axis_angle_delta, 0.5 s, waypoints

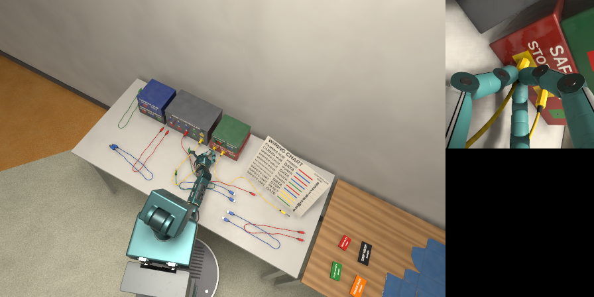R 667 -73 843, 88 -31 -35, -13 -88 47, 3, tips 0 -11 152, 6 4 150, -9 5 152. Base. Camera -154 -141 2449, 47 0 -88, 15 -99 8

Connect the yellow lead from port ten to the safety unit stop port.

position: 1.4 -0.5 0.1; rotation: -0.17 -0.98 -0.08 0.2; gripper: 0.0; thumb: 0.0 0.7 -0.3; index: -0.5 -0.3 -0.2; middle: 0.9 -0.5 -0.5
base: 0.0 0.0 0.0
